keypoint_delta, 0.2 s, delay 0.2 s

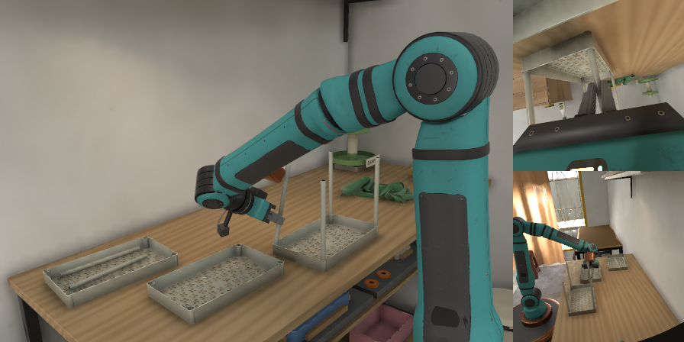R 36 421 1076, 64 57 51, -62 1 78, 11. Base. Camera 518, -1 26 97, 100 4 0

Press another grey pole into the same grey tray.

R482524486511461522524461506 B500500500
